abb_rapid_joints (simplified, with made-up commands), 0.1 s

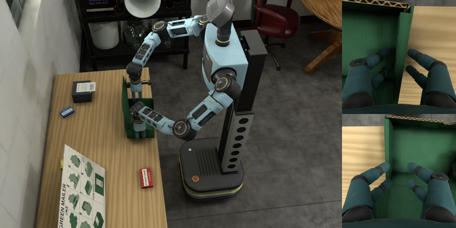R joints 69 27 -87 87 71 -83 -30, 486 -90 903, 0 0 -100, 0 100 0, 30, tips 19 -23 131, 19 23 131, -19 23 131, -19 -23 131. L joints 50 25 -73 77 55 -80 -40, 486 114 814, 0 0 -100, 0 100 0, 29, tips 18 23 131, 19 -23 131, -19 -23 131, -19 22 131. Torso joints 777. Base. Camera 469 1278 2395, -8 -63 -77, -99 12 1
T_ROB_R: MoveAbsJ [68.8,27.1,-86.7,86.5,71.3,-82.6,-29.9], v10, fine, tool0;
T_ROB_R: g_MoveTo 29.6;
T_ROB_R: Set_thumb [19.0,-23.2,131.3];
T_ROB_R: Set_index [18.6,22.6,131.2];
T_ROB_R: Set_middle [-18.6,22.7,131.0];
T_ROB_R: Set_ring [-18.6,-23.2,131.1];
T_ROB_L: MoveAbsJ [49.7,24.6,-73.0,76.8,55.0,-80.3,-40.3], v10, fine, tool0;
T_ROB_L: g_MoveTo 29.0;
T_ROB_L: Set_thumb [18.4,22.5,131.1];
T_ROB_L: Set_index [18.6,-22.7,130.9];
T_ROB_L: Set_middle [-18.6,-22.7,131.2];
T_ROB_L: Set_ring [-18.6,22.0,130.8];
Set_torso [776.7];
Set_base [0.0,0.0,0.0];

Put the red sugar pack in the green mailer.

T_ROB_R: MoveAbsJ [68.8,27.4,-86.6,86.9,71.3,-82.7,-29.8], v20, fine, tool0;
T_ROB_R: g_MoveTo 30.2;
T_ROB_R: Set_thumb [19.0,-23.0,131.3];
T_ROB_R: Set_index [18.6,22.4,131.2];
T_ROB_R: Set_middle [-18.6,22.4,131.3];
T_ROB_R: Set_ring [-18.6,-23.9,131.6];
T_ROB_L: MoveAbsJ [49.5,25.0,-73.0,77.3,55.0,-80.3,-40.1], v20, fine, tool0;
T_ROB_L: g_MoveTo 29.4;
T_ROB_L: Set_thumb [18.4,22.9,131.4];
T_ROB_L: Set_index [18.6,-22.8,130.8];
T_ROB_L: Set_middle [-18.6,-22.6,131.2];
T_ROB_L: Set_ring [-18.6,22.2,130.7];
Set_base [0.0,-0.1,0.0];
